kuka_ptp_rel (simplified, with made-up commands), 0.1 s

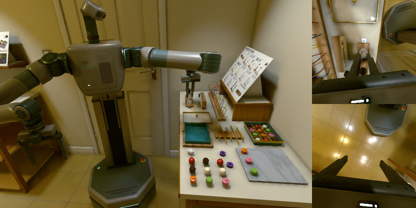R joints 61 50 -69 128 -105 100 -106, 465 -236 78, 0 0 -100, 0 100 0, 128. L joints 91 45 105 133 -79 -73 -7, 0 604 84, -10 1 -99, -13 -99 0, 25. Torso joints 725. Base. Camera 1152 160 635, -88 14 -45, 18 98 -6

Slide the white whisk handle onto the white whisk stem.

L: PTP_REL {A1 -0.19, A2 0.17, A3 0.87, A4 -0.12, A5 0.63, A6 0.46, A7 -0.22}
L: GRIP(0.7)
